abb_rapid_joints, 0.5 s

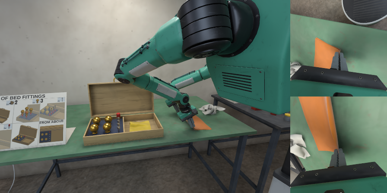R joints 68 5 -104 47 70 -86 63, 669 -130 35, -9 -43 -90, 20 87 -44, 3. L joints 71 15 -118 96 72 -37 75, 433 -74 33, -9 -41 -91, 20 88 -42, 3. Torso joints 782. Base. Camera -210 522 494, 88 -37 -30, -40 -92 -2
T_ROB_R: MoveAbsJ [68.4,5.2,-104.4,47.5,70.4,-86.3,63.0], vmax, fine, tool0;
T_ROB_R: g_MoveTo 2.6;
T_ROB_L: MoveAbsJ [71.3,14.5,-117.5,95.7,72.5,-37.1,74.7], vmax, fine, tool0;
T_ROB_L: g_MoveTo 2.7;
Set_torso [781.8];
Set_base [0.0,0.0,0.0];

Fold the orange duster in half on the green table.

T_ROB_R: MoveAbsJ [67.5,1.4,-104.9,41.8,70.1,-87.0,61.6], vmax, fine, tool0;
T_ROB_R: g_MoveTo 5.4;
T_ROB_L: MoveAbsJ [71.1,16.2,-118.4,95.4,73.9,-34.3,71.9], vmax, fine, tool0;
T_ROB_L: g_MoveTo 5.7;
Set_torso [780.9];
Set_base [-0.2,0.0,0.0];
